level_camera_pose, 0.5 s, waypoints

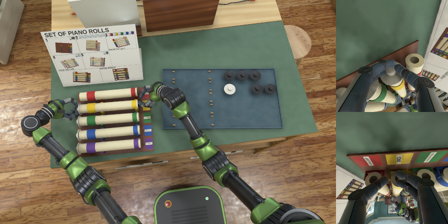R -134 1146 422, -66 75 -6, 11 2 -99, 17, tips 0 -18 145, 12 17 147, -12 17 146. L -461 1154 378, 45 84 30, 23 -44 87, 7, tips 0 14 145, 12 -2 144, -12 -18 147. Base. Camera 1194, 0 95 30, 100 0 0
R467786355434575494511502401017t500500500i500500500m500500500 L385788345545584530523456587007t500500500i500500500m500500500 B500500500

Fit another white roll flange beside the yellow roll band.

R466786355t500500501m500500501 L385788345545584530523456587024t500510501i500485501m500493500
